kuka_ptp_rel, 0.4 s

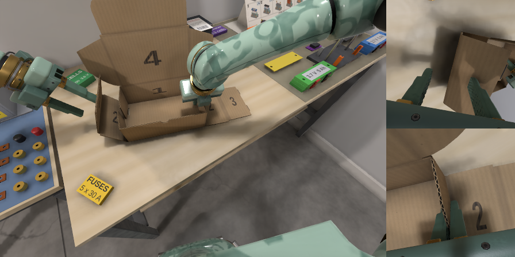R joints 123 26 -122 109 89 -70 109, 571 -111 18, 42 1 -91, 2 -100 0, 2. L joints 108 56 -94 97 141 -77 57, 551 195 92, 1 -58 -81, 1 -81 58, 59. Torso joints 188. Base. Camera 204 -15 408, 55 -13 -82, -22 -98 0

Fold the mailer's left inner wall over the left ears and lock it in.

R: GRIP(0.0)
L: PTP_REL {A1 -2.08, A2 -3.18, A3 1.38, A4 1.34, A5 -1.89, A6 5.54, A7 1.11}
L: GRIP(70.6)
